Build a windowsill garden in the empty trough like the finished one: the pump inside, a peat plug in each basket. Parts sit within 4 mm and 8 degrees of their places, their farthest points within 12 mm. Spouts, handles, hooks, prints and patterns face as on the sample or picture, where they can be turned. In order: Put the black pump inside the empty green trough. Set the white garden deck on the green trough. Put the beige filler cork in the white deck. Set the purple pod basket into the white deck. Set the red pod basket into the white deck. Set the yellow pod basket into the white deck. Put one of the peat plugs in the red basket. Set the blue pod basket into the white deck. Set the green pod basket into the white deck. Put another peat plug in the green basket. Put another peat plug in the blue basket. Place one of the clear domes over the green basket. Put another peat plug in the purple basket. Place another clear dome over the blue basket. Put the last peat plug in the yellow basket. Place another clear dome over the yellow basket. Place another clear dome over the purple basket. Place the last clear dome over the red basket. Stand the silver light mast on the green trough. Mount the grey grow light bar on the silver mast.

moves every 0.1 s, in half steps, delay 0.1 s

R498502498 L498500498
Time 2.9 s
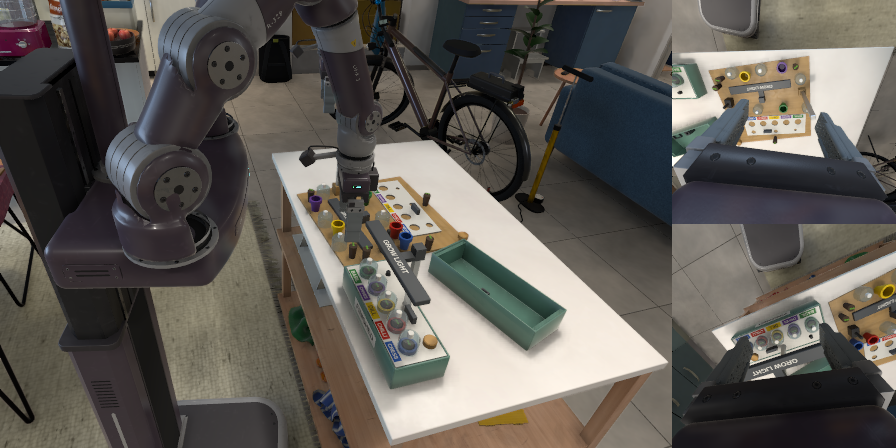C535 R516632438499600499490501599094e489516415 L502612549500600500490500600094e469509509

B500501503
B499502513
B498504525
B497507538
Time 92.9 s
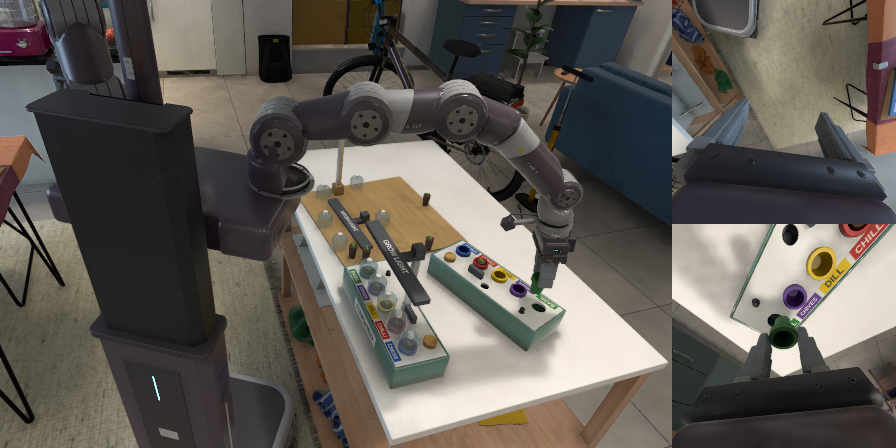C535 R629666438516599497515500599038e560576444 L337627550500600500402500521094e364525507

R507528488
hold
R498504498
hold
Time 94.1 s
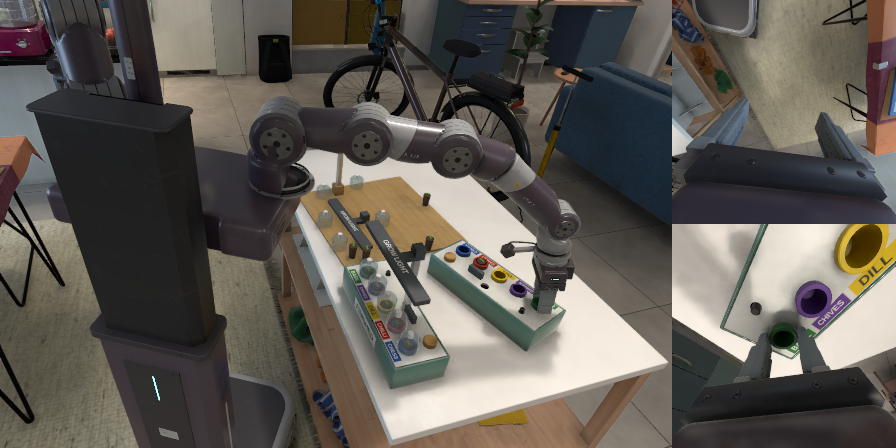C535 R630681437516599497515501599038e561590443 L337627551500600500402500521094e364525507

hold
R498502500
hold
R498502498500500500511
hold
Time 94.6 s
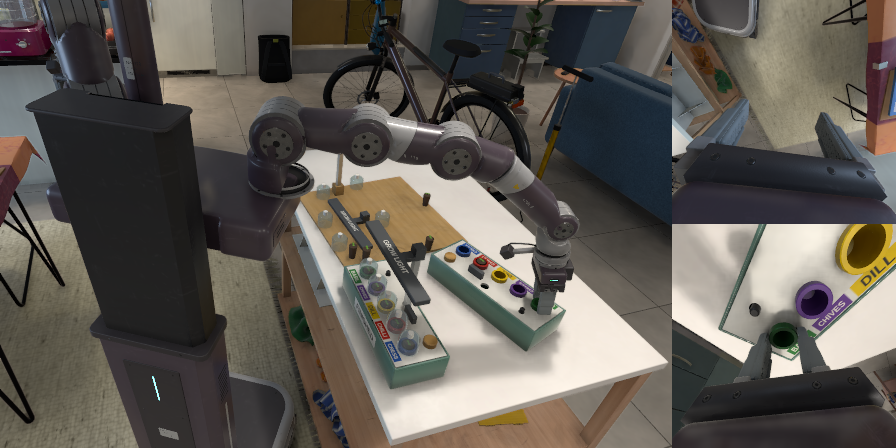C535 R630681437516599497515501599047e561591443 L337627551500600500402500521094e364525507

hold
hold
R498498500
R498484502
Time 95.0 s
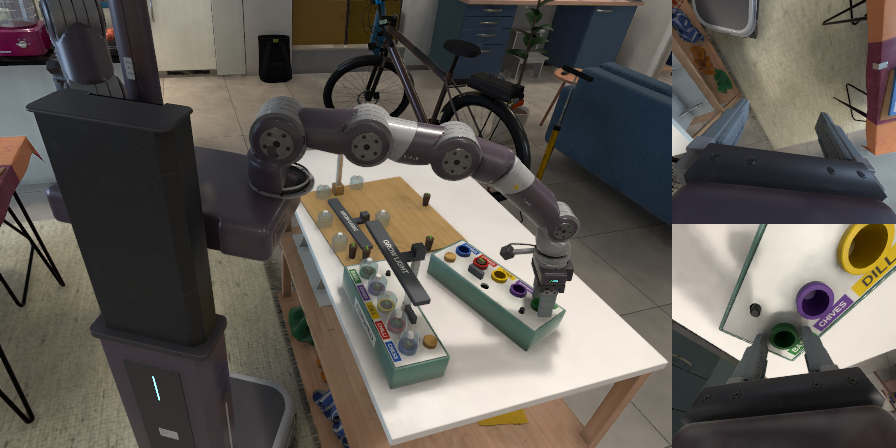C535 R630681437516599497515501599049e561591443 L337627551500600500402500521094e364525507

R498472508
R498470534500498498500
R493476568500494498500
R489484602500490498500
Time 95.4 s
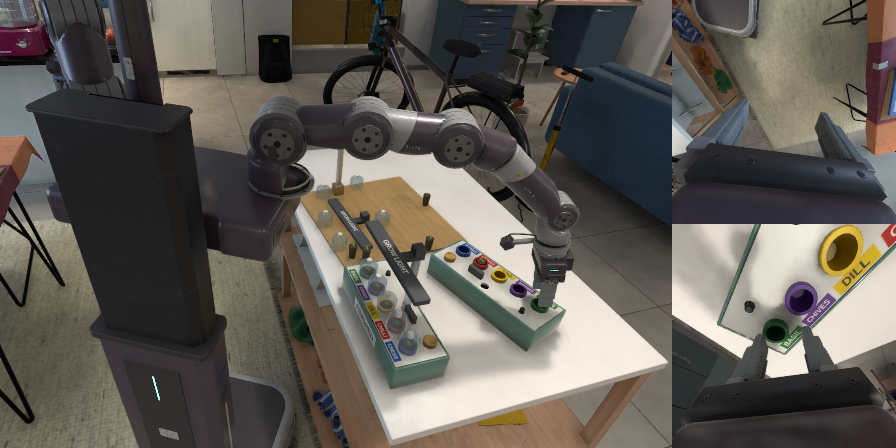C535 R629675447518598497512501599049e561583447 L337627550500600500402500521094e364525507

R484490623500488496500
R479494631500486496500
R477496631500486496500
R471500629500486496500
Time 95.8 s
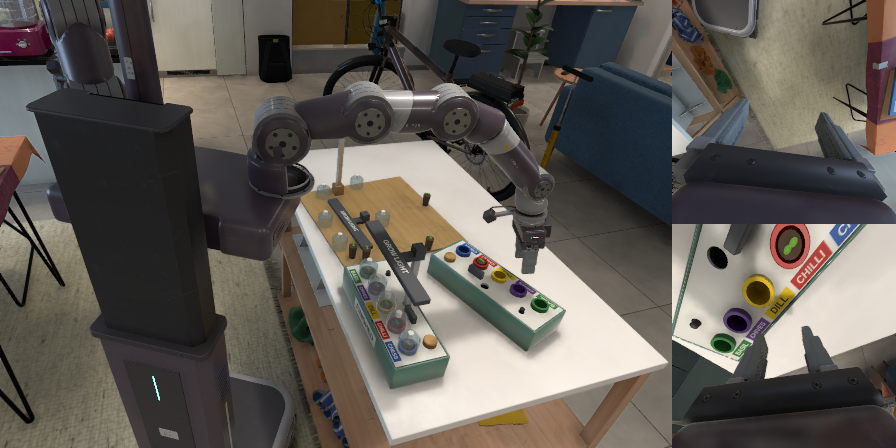C535 R625674475521598498503501600049e559578462 L337627551500600500402500521094e364525507

R467500629502484494500
R464500626502482494500
R460500626502482494500
R456500626502482494500
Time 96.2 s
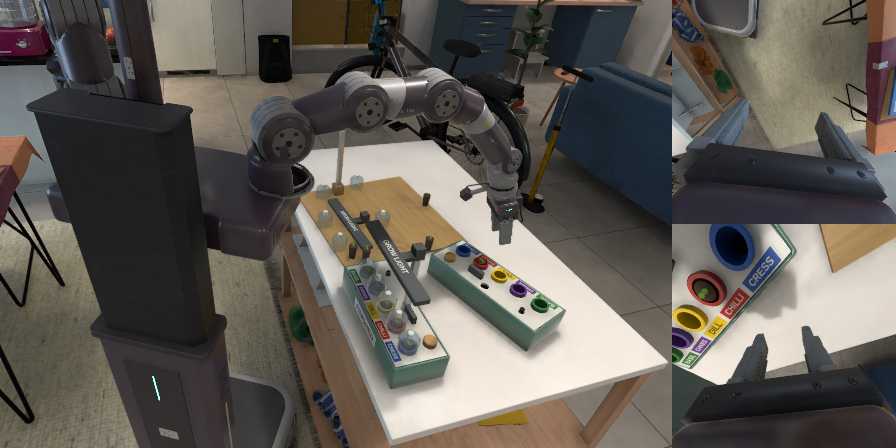C535 R619674499525597501492501600049e554576478 L337627551500600500402500521094e364525507

R452500624502482494500
R446500621502482494500
R444500619502484496500
R440500617502484496500
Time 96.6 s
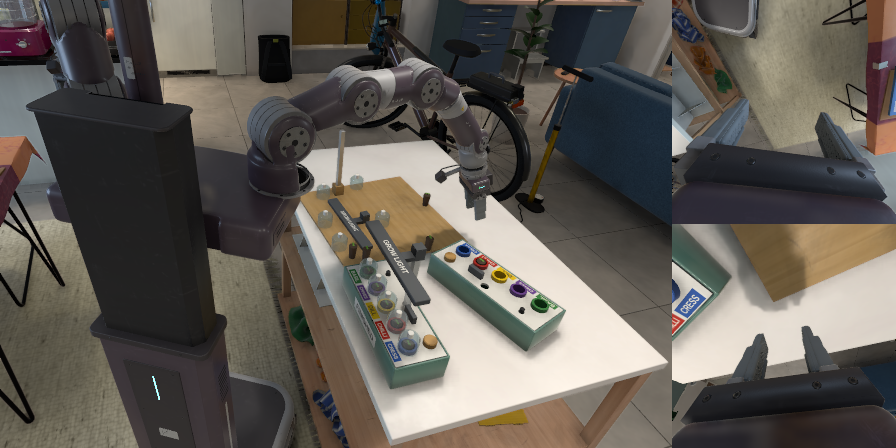C535 R608674525529596505479501598049e546576492 L337627551500600500402500521094e364525506

R436502615502484494500
R430506615502486496500
R430508611502486496500
R437512595504488496500
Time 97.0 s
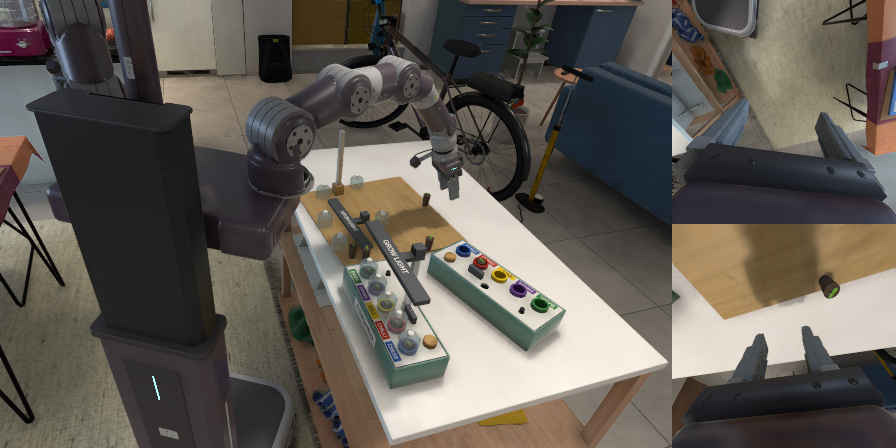C535 R594675550531595509469502595049e536580505 L337627551500600500402500521094e364525506

R446520573504492498500
R466528542502496500500
R487530515
R498520502
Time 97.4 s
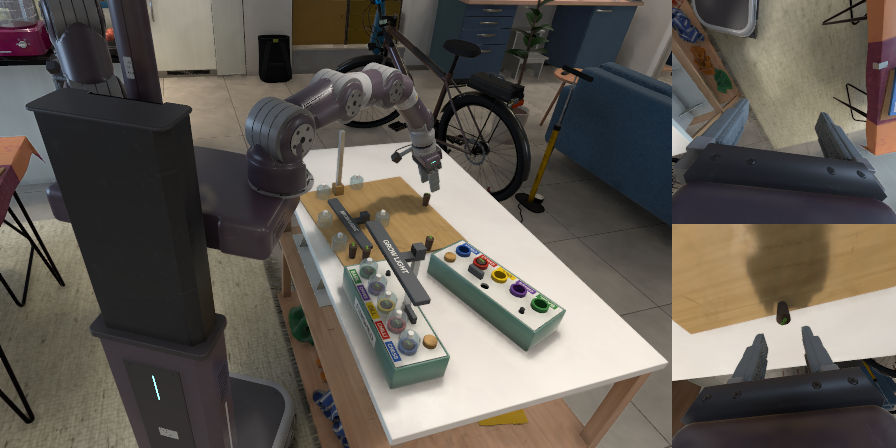C535 R586680561532594511465501594049e531587510 L337627551500600500402500521094e364525506

R502508498
hold
R500502498
R498504498500500500485
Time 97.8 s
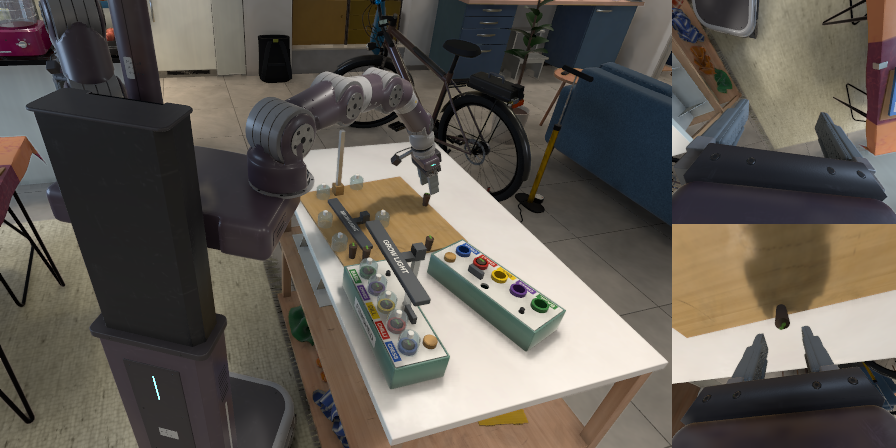C535 R586681561532594511465501594049e532588510 L337627551500600500402500521094e364525506

R498514498
R500526498
R500532498
R500530498
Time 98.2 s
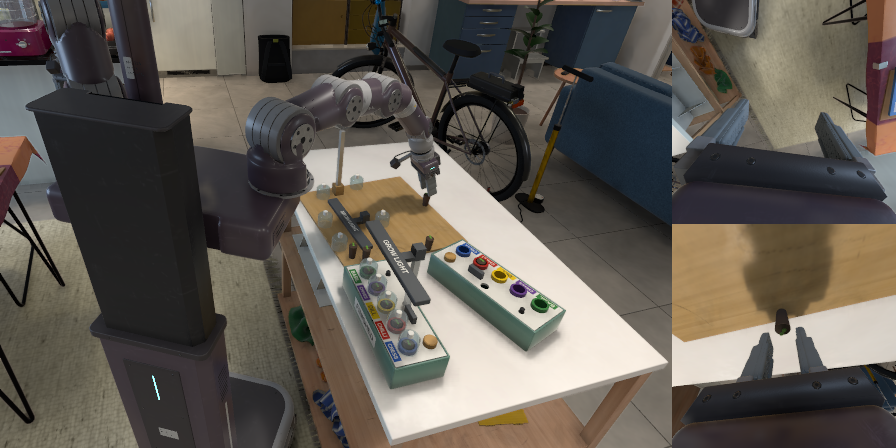C535 R586685561531594511465501594034e532593510 L337627551500600500402500521094e364525506

R500522498
R500514500
R500510498
R500504498500498498500
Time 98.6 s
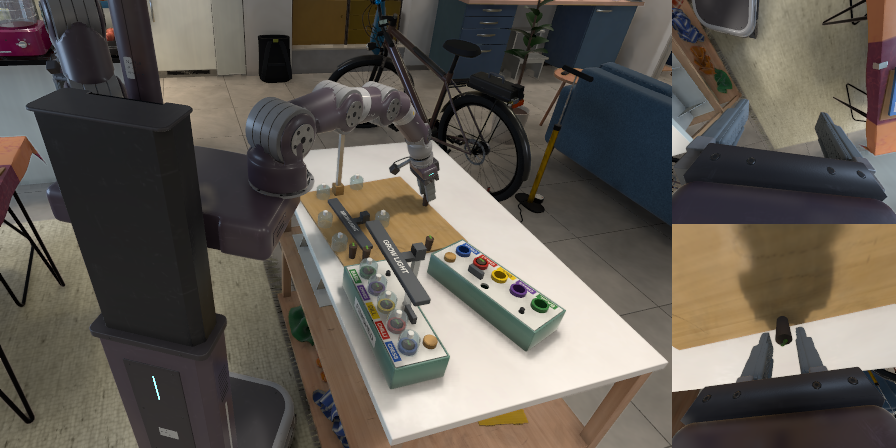C535 R586689561532594511465501594034e531597510 L337627551500600500402500521094e364525506

hold
hold
R500500500502500500483
hold
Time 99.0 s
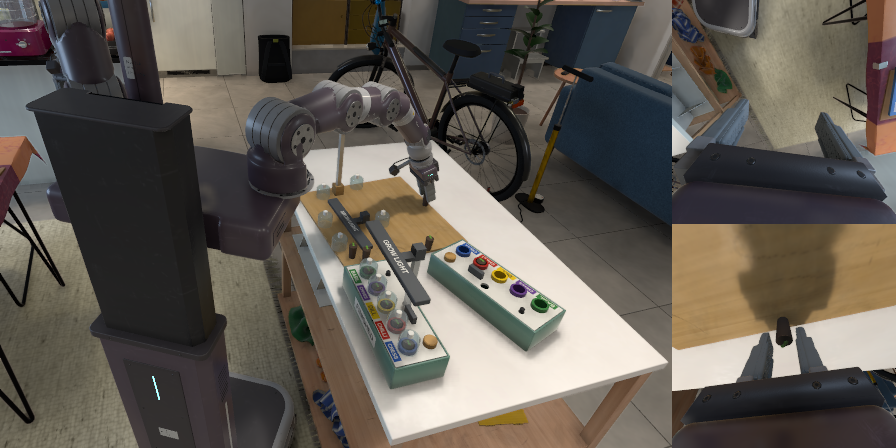C535 R586689561532594512464501593018e531596510 L337627551500600500402500521094e364525506

hold
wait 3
R500498498
R500484498
R500466496
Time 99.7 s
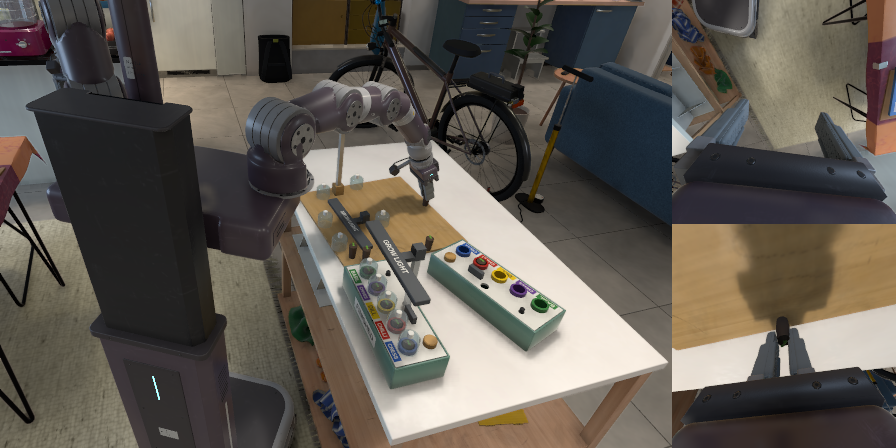C535 R586687561532594512464500593017e532594510 L337627551500600500402500521094e364525506

R503436486500502500500
R508412470500504500500
R519410445500506500500e513386477 Le502500498
R528422415498506502500
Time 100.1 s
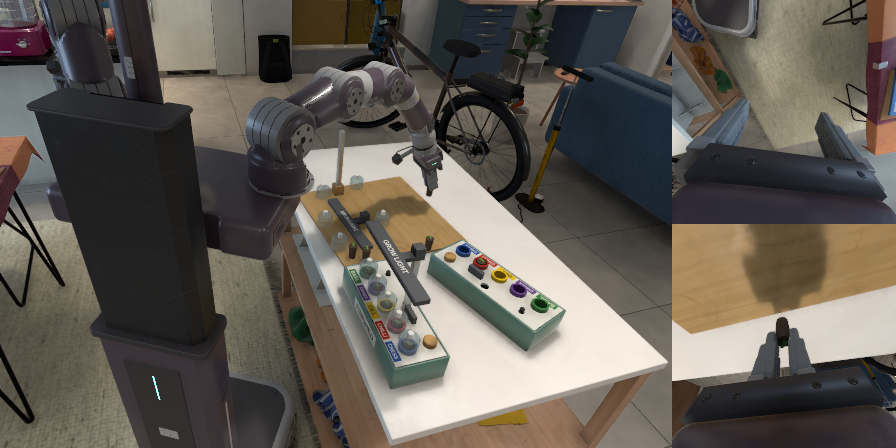C535 R588673557533594512466500594017e533575507 L337627551500600500402500521094e364525506

R535444396498506502500
R540462384498506500500
R542480380498508500500
R544490378500508502500
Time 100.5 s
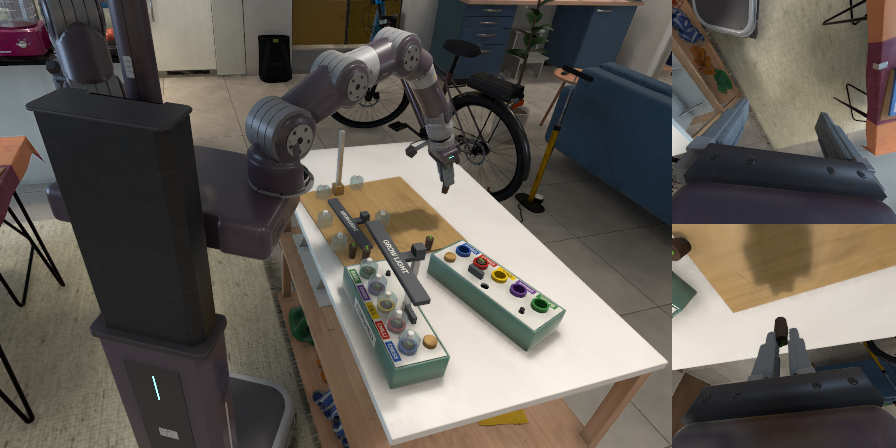C535 R595662535533594510470500595017e539560495 L337627551500600500402500521094e364526506

R544498376500508502500
R542500376498508500500
R542502376498508500500
R542500378498508500500
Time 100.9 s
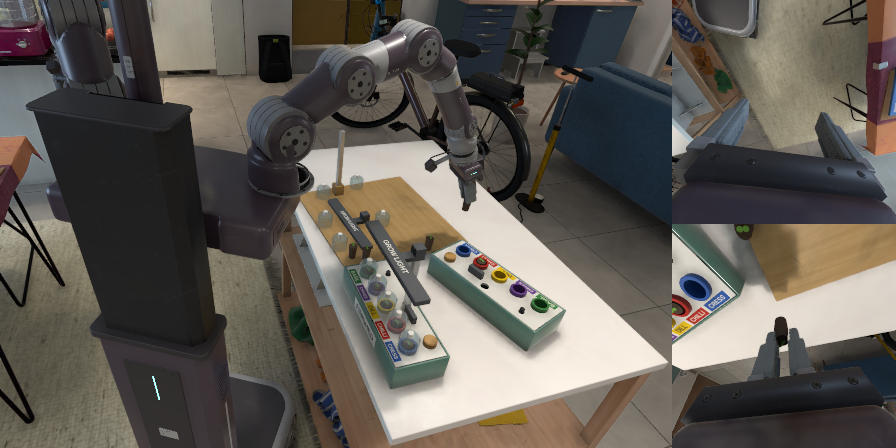C535 R604661510533594508475500597017e546556481 L337627551500600500402500521094e364526506

R542500378498508500500
R542500378500508498500
R542502378500508498500
R542502378498508500500
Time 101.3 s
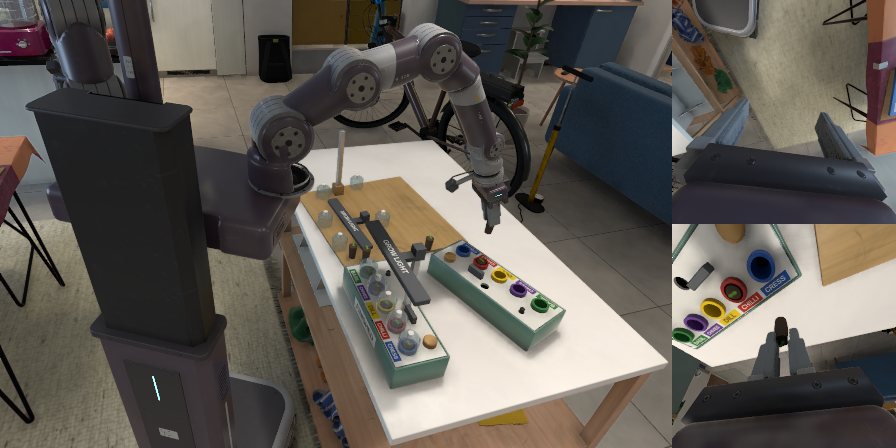C535 R613661484533594507481499598017e551556466 L337627551500600500402500521094e364526506

R542500378498508500500
R542502378500508500500
R540504380500506500500
R540508382498506500500
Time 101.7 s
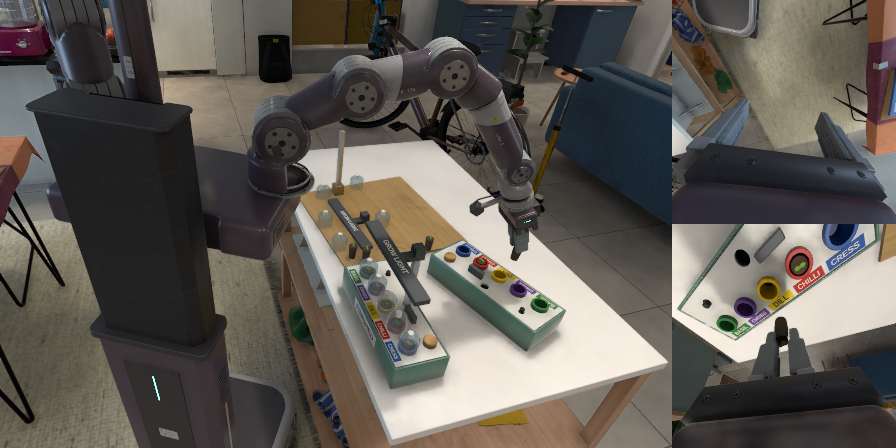C535 R623662458533594505486499599017e555560450 L337627551500600500402500521094e364526506

R535514396
R528520413500504498500
R517526449
R505530480
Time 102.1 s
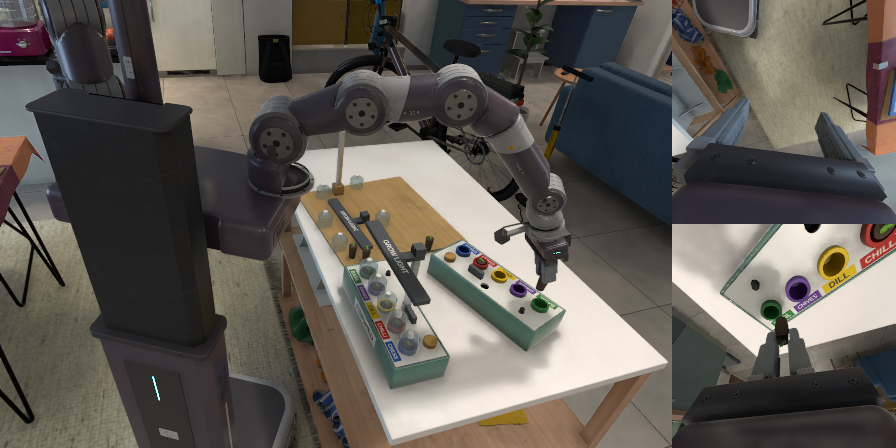C535 R630665438533594505489499599017e558568440 L337627550500600500402500521094e364526506

R498520498
hold
R498500500498500500500
hold
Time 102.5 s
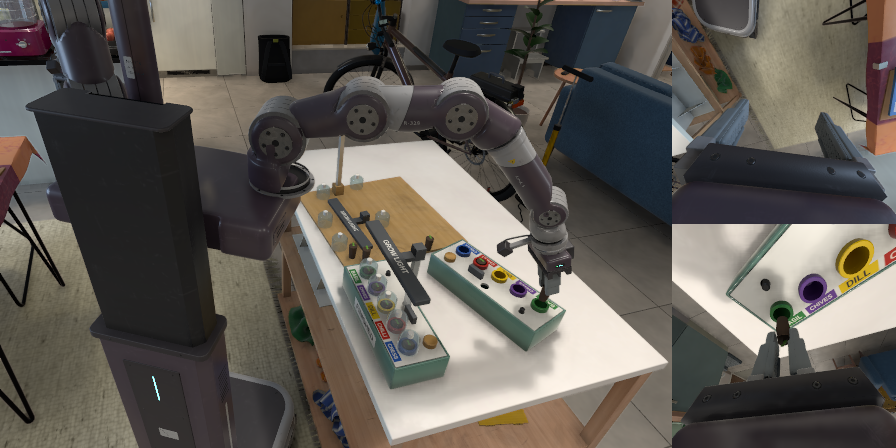C535 R630668437533594504489499599017e558570440 L337627551500600500402500521094e364526506

hold
R500512500
R500526502
R498542502
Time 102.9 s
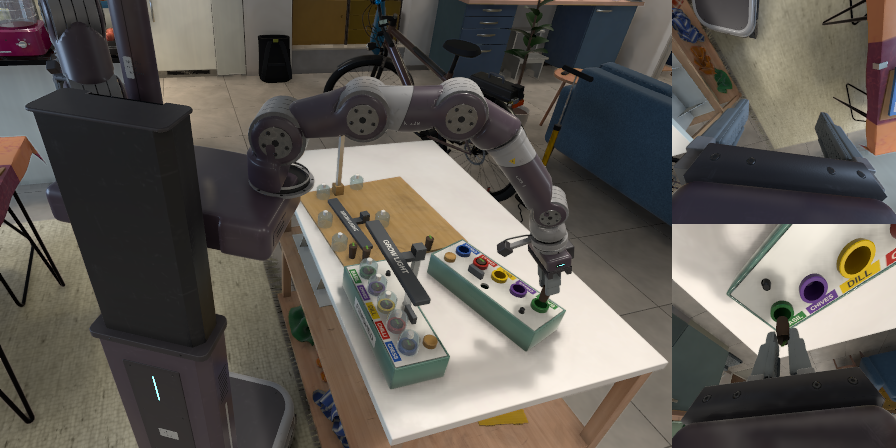C535 R630670437533594504489500599017e559572440 L337627551500600500402500521094e364526506

R498546500
R498538498
R500522498
hold
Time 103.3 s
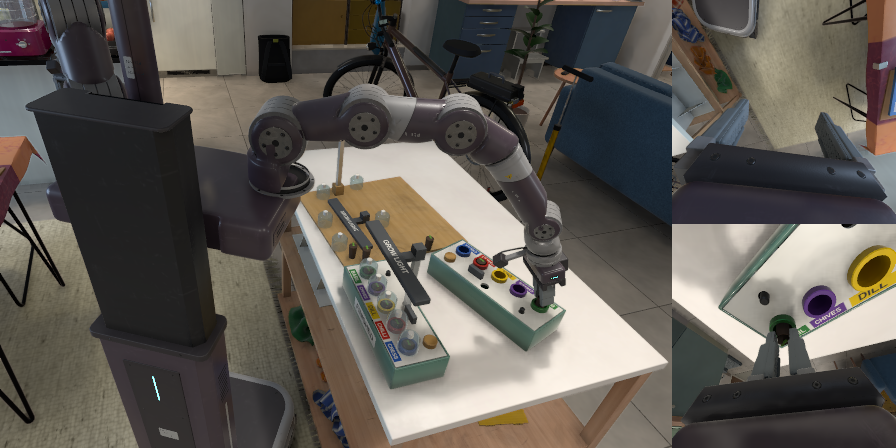C535 R630678437533594504489500599017e560578440 L337627551500600500402500521094e364526506

hold
hold
R498500500
R498500500500500500517
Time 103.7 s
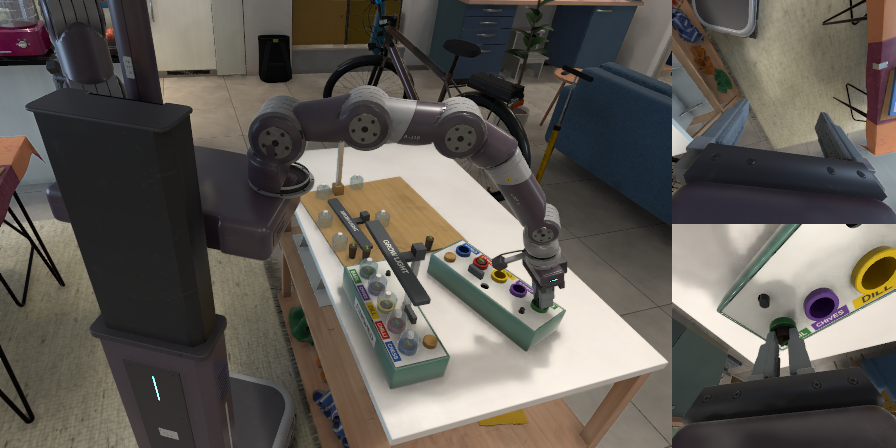C535 R630678437533594504489500599018e560578440 L337627551500600500402500521094e364526506

hold
hold
hold
R498498500
R498486500
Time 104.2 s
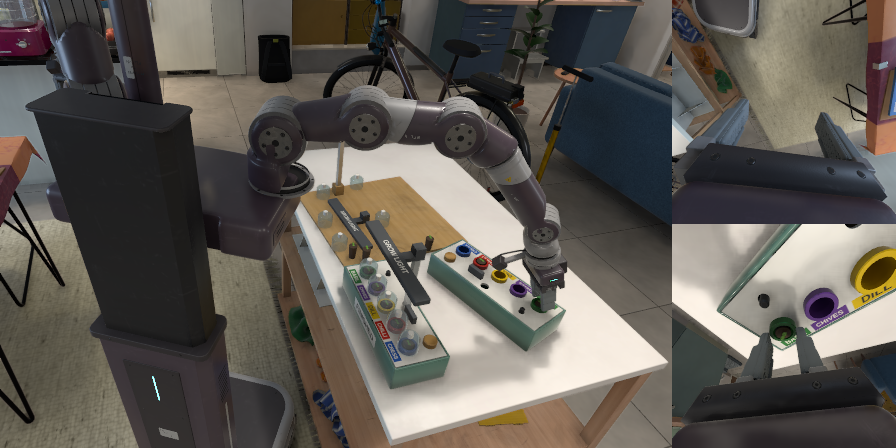C535 R630678437533594504489500599034e560578440 L337627551500600500402500521094e364526506

R496472502
R483466519500500502500
R466470542500500504500
R444480569500500508500
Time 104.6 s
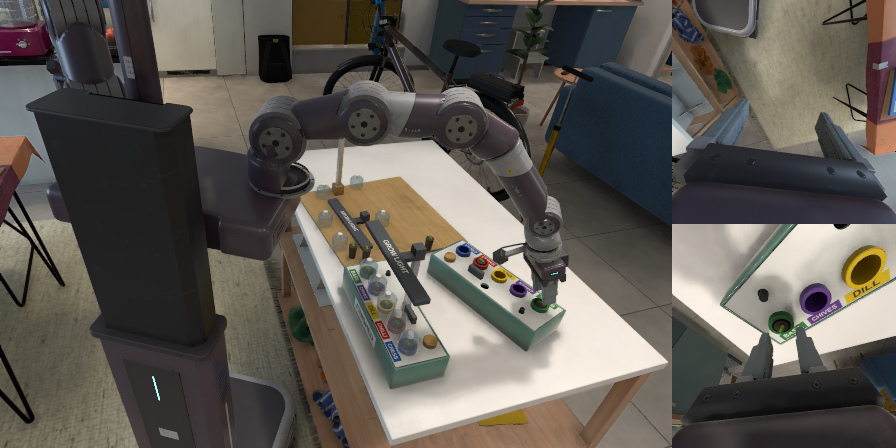C535 R628672440533594504489500599034e558570443 L337627550500600500402500521094e364526506

R425490590499500514500
R417496602499498516500
R417498604499498518500
R417502602499498518500
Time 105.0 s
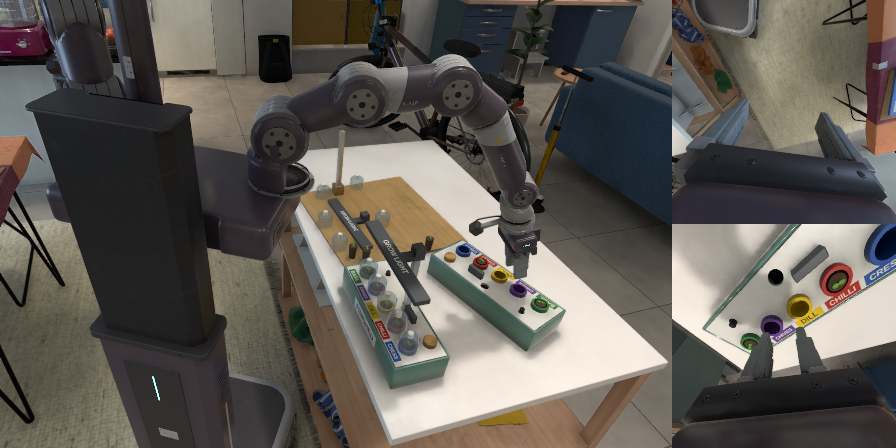C535 R611670462523597503488500599034e555560456 L337627551500600500402500521094e364526506

R415504602497498520500
R415506602497498520500
R415508604499498518500
R417512602499498518500
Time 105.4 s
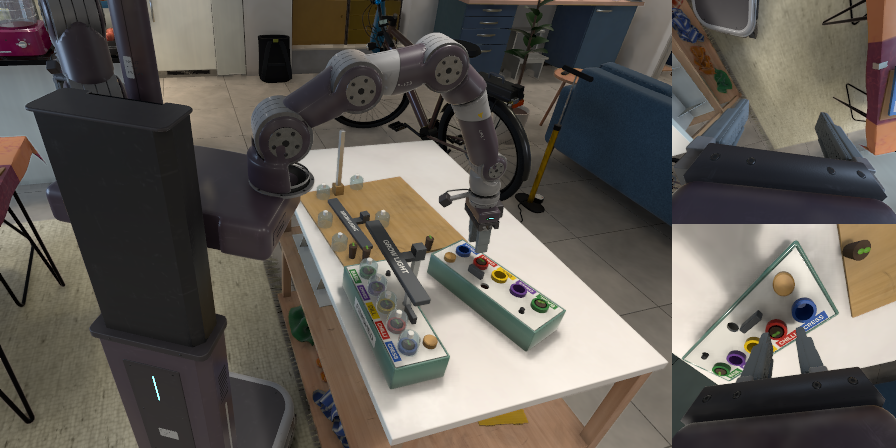C535 R594670483510599500487501599034e550557471 L337627551500600500402500521094e364526506

R419518598499498516500
R430528583499500514500
R445538563501500510500
R468542536502500506500
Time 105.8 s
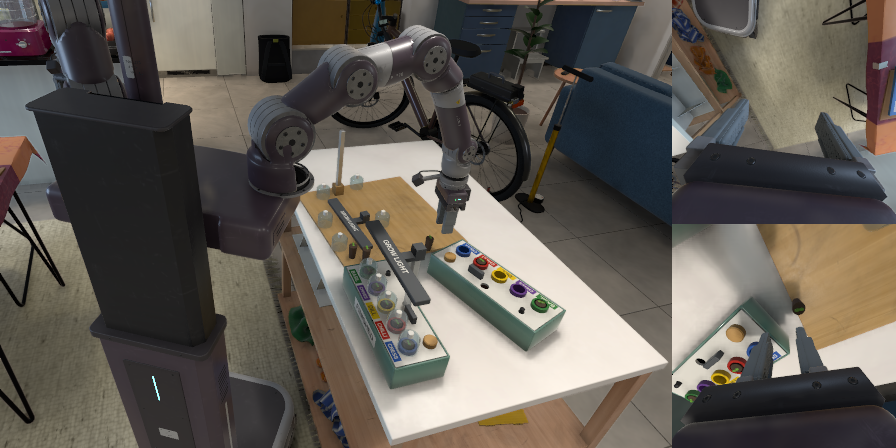C535 R580674500502600499487501599034e546561483 L337627551500600500402500521094e364526506

R487540513
R498526502
hold
hold
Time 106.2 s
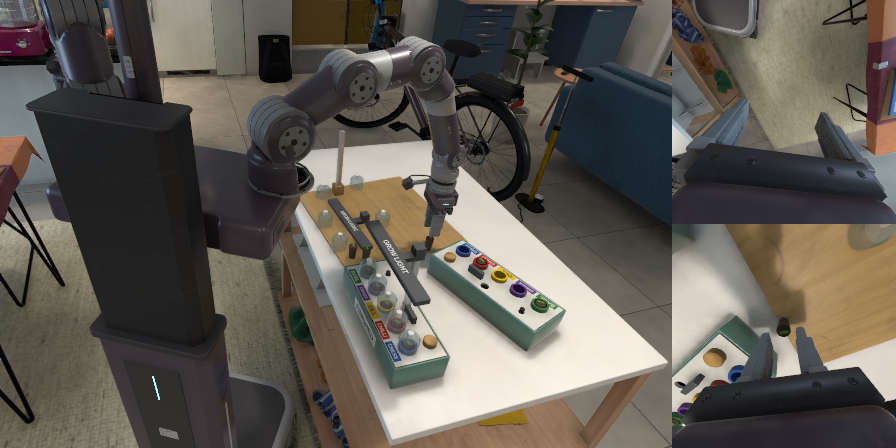C535 R578681503500600499487501599034e546565485 L337627551500600500402500521094e364526506

hold
R498514498
R498528498500498502500
R498532500
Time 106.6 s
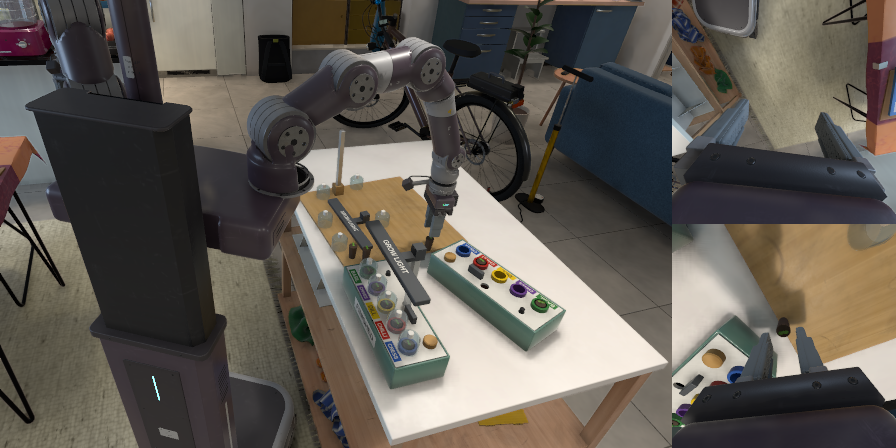C535 R578683503500600500486500599034e547567485 L337627551500600500402500521094e364526506

R500528500500500500500
R500522498
R498518498
hold
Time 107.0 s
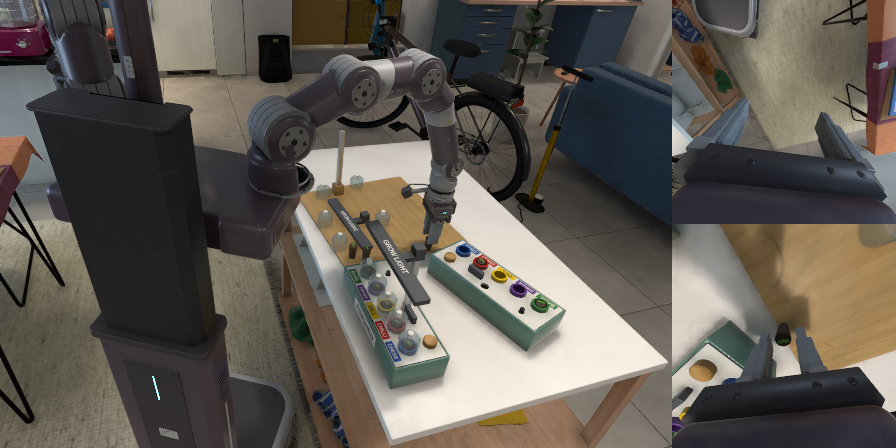C535 R578688503499600499486501599034e548572486 L337627551500600500402500521094e364526506

hold
hold
hold
R500502498500500500483
hold
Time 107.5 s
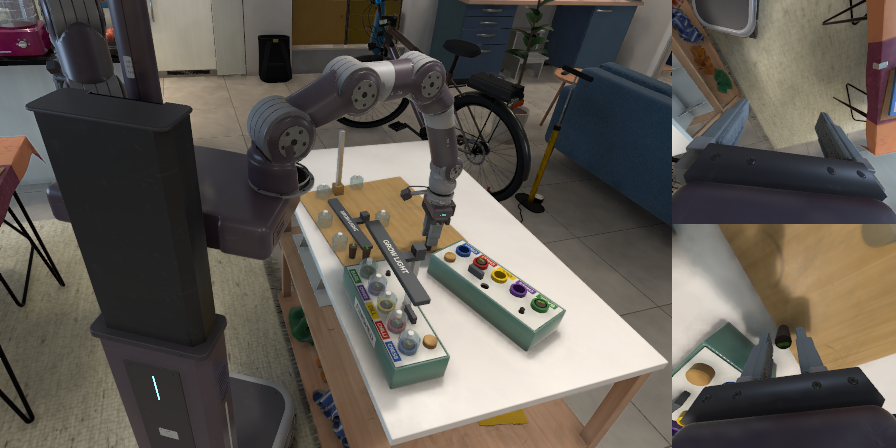C535 R578689503499600499486501599034e548572486 L337627551500600500402500521094e364526506

hold
hold
hold
hold
R498492498
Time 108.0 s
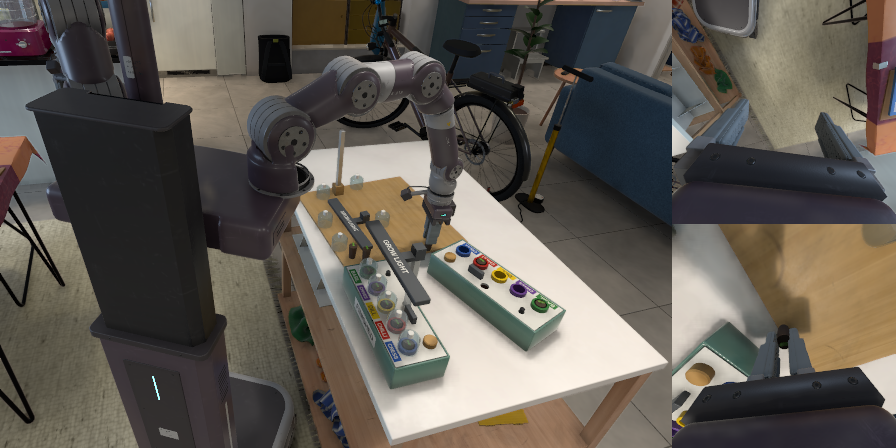C535 R578689503499600499486501599018e548572486 L337627551500600500402500521094e364526506

R498480498
R500456498500494500500
R502430496500484500500
R507412490500476500500
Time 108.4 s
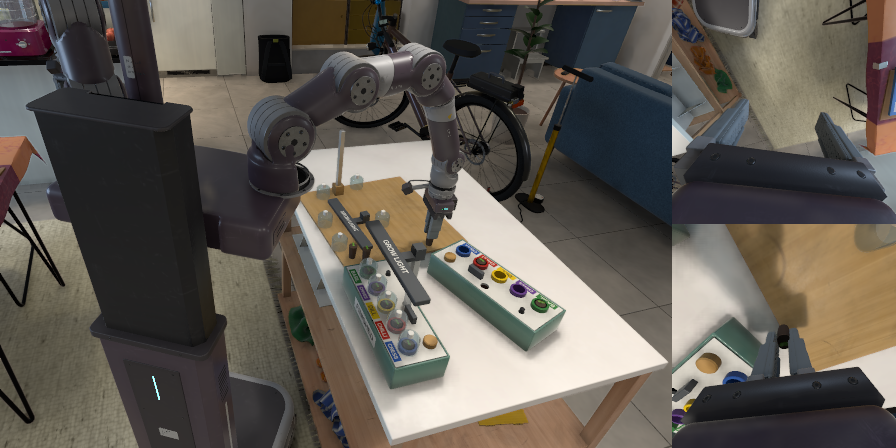C535 R578677503500600499478500598018e546564485 L337627551500600500402500521094e364526506

R513412481500472500500
R523426471500470500500
R532444462500470500500
R545466450500470502500
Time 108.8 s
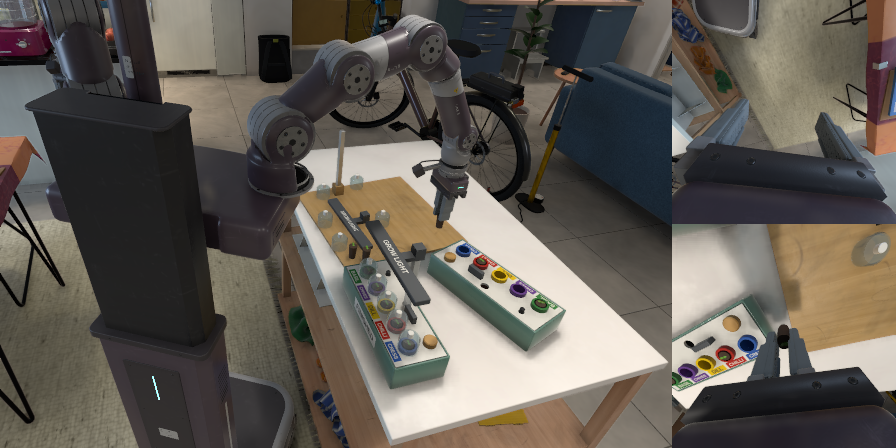C535 R583663497500600500460500592018e544552478 L337627551500600500402500521094e364526506

R555488437500470502500
R557504435500472500500
R547520444498478498500
R530528463498484498500
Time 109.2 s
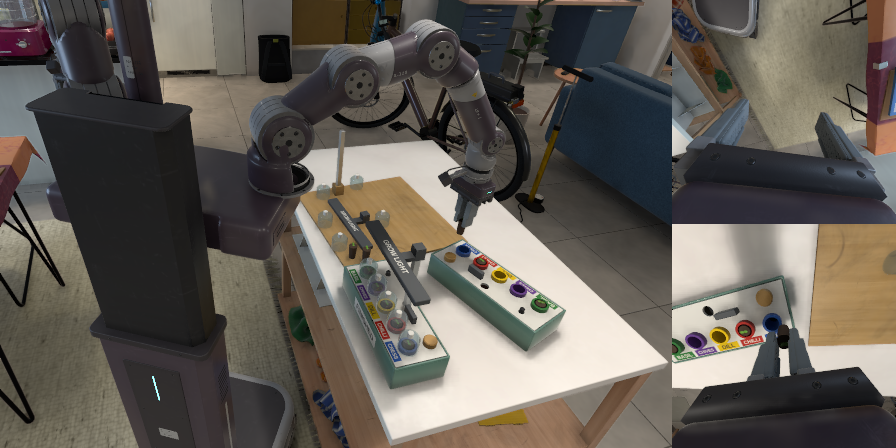C535 R594663485499600500443499582018e549556470 L337627551500600500402500521094e364526506

R513532483
R502526496
hold
hold
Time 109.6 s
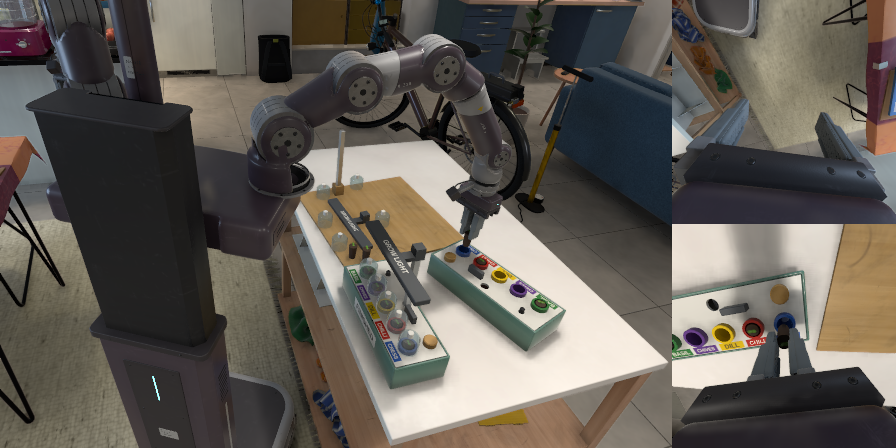C535 R596668483499600500440500580018e551560470 L337627551500600500402500521094e364526506

hold
R500512498
R500526500
R498544500
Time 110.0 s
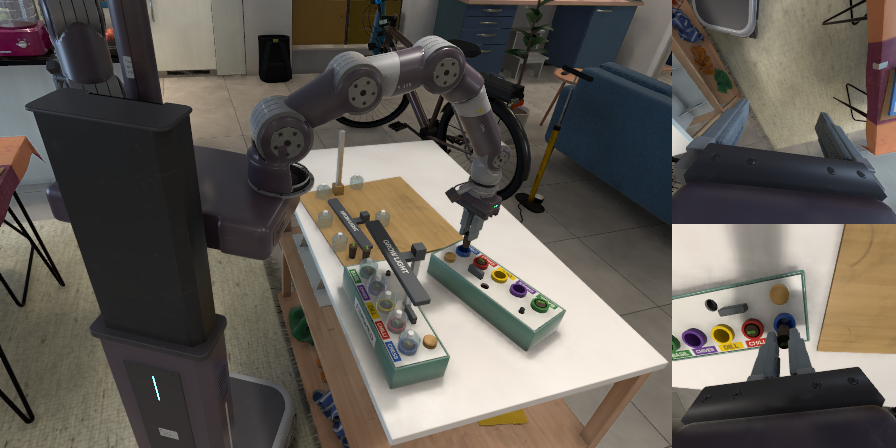C535 R596670483499600499440500580018e552562470 L337627551500600500402500521094e364526506

R500554500
R498544498
R498524498
R498510498
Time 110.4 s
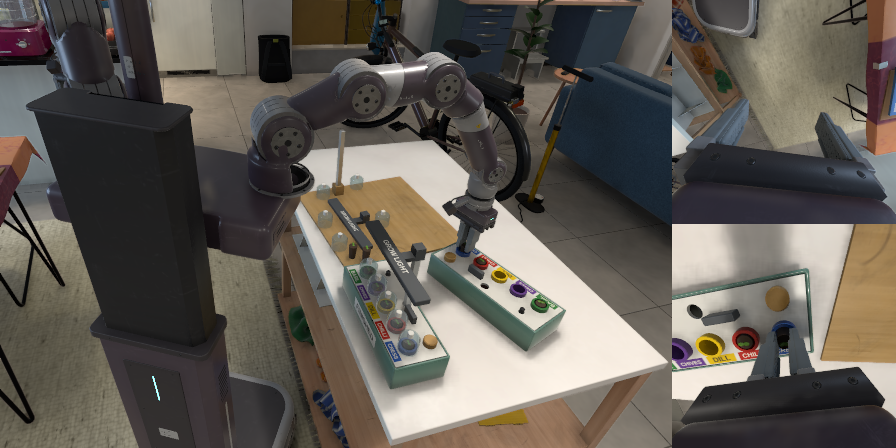C535 R596679483499600499440500580018e554568471 L337627551500600500402500521094e364526506

hold
hold
hold
R500500500500500500517
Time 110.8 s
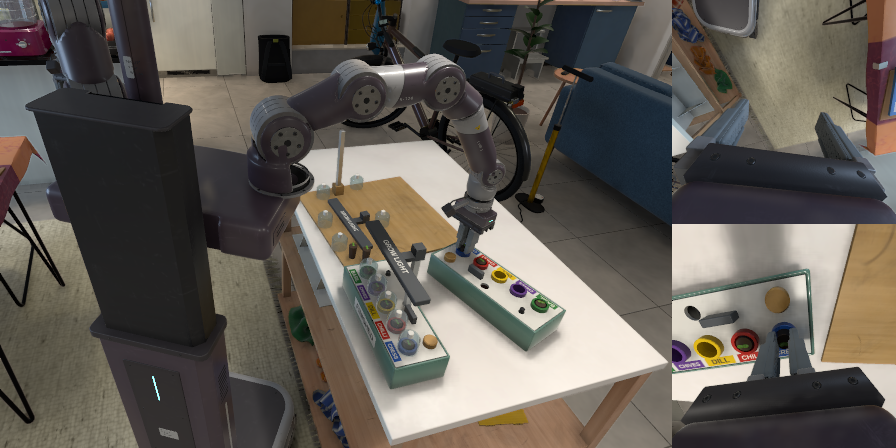C535 R596679483500600500440500580018e554569471 L337627551500600500402500521094e364526506

hold
hold
hold
R498492498
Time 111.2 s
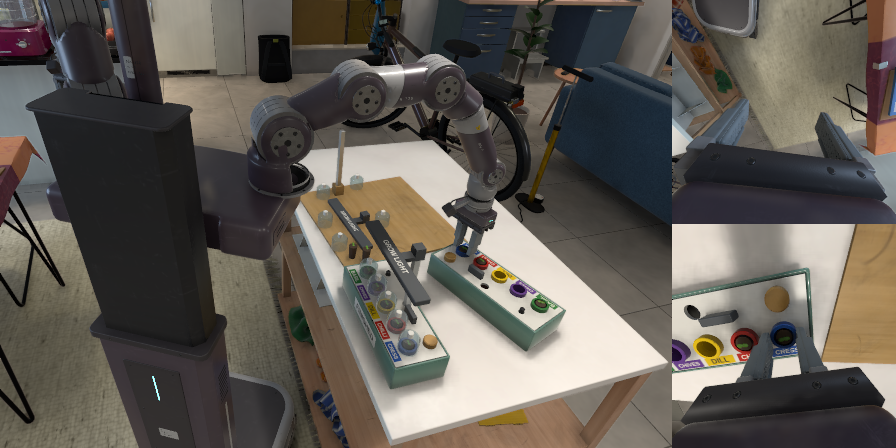C535 R596679483499600499440500580035e554569471 L337627551500600500402500521094e364526506

R498478498
R486468499500500502500
R466468504498500504500
R435476513496500508500
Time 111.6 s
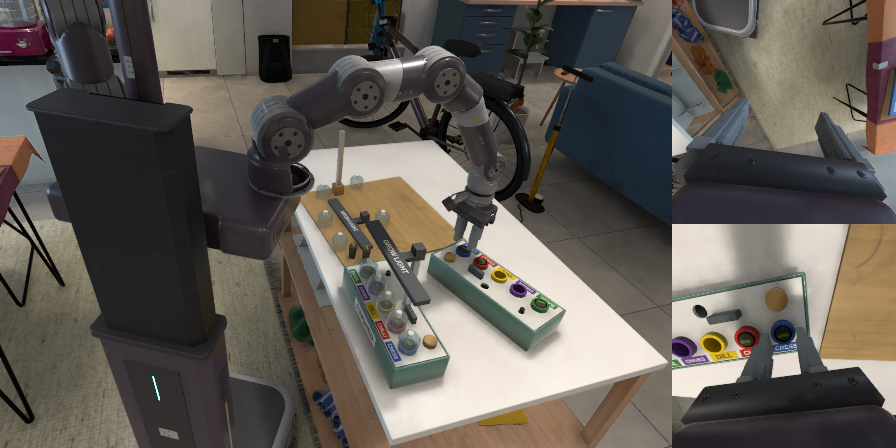C535 R593673484498600499440500580035e552563471 L337627551500600500402500521094e364526506

R403484519493500512500
R381492522489502515500
R373496524487502517500
R371498523487500519500
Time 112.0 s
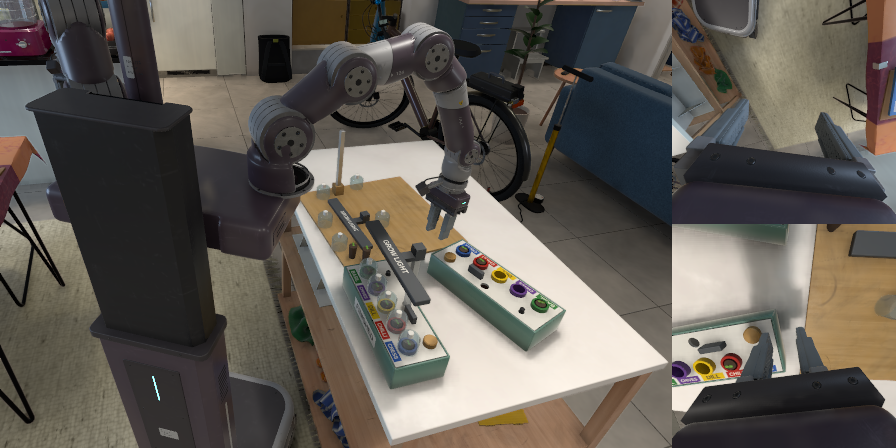C535 R570671489489599492441500581035e545555478 L337627551500600500402500521094e364526506

R371500523487500519500
R371500523487502521500
R371502523487502521500
R371504523487500519500
